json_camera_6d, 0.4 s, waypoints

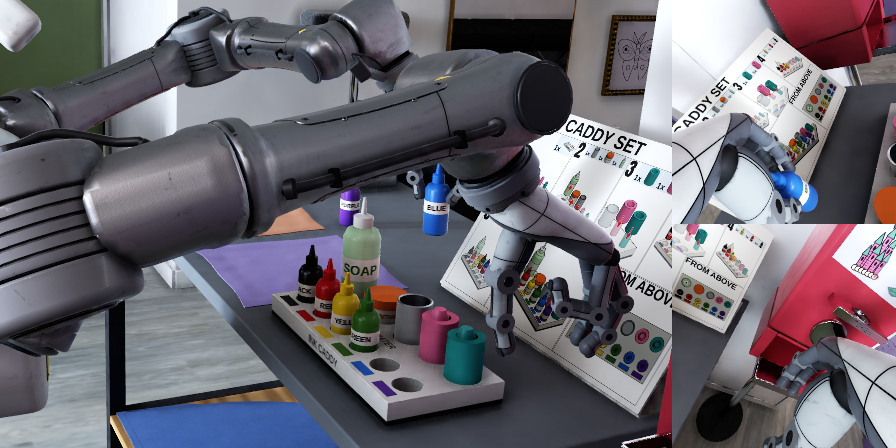R 180 97 848, -6 95 31, 98 0 20, 56, tips 13 15 134, 25 86 135, 7 87 135, -11 44 71. L 134 -44 1295, -6 95 31, -98 -11 16, 25, tips 15 -28 134, 26 -70 135, 6 -70 135, -11 -47 60. Base. Camera 525, 6 -95 -31
{"right": {"position": [0.180, 0.097, 0.848], "rotation": [-0.191, -0.314, 0.930, 0.980, -0.004, 0.200], "gripper": 0.056, "thumb": [0.013, 0.015, 0.134], "index": [0.025, 0.086, 0.135], "middle": [0.007, 0.087, 0.135], "ring": [-0.011, 0.044, 0.071]}, "left": {"position": [0.134, -0.044, 1.295], "rotation": [-0.188, 0.294, -0.937, -0.981, -0.110, 0.162], "gripper": 0.025, "thumb": [0.015, -0.028, 0.134], "index": [0.026, -0.070, 0.135], "middle": [0.006, -0.070, 0.135], "ring": [-0.011, -0.047, 0.060]}, "base": [0.000, 0.000, 0.000]}

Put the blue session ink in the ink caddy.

{"right": {"position": [0.180, 0.096, 0.848], "rotation": [-0.191, -0.314, 0.930, 0.980, -0.004, 0.200], "gripper": 0.056, "thumb": [0.013, 0.014, 0.134], "index": [0.026, 0.087, 0.135], "middle": [0.007, 0.087, 0.135], "ring": [-0.011, 0.044, 0.070]}, "left": {"position": [0.090, 0.004, 1.142], "rotation": [-0.287, 0.280, -0.916, -0.956, -0.138, 0.257], "gripper": 0.010, "thumb": [0.015, -0.044, 0.130], "index": [0.025, -0.061, 0.133], "middle": [0.006, -0.064, 0.132], "ring": [-0.011, -0.046, 0.060]}, "base": [0.000, 0.000, 0.000]}
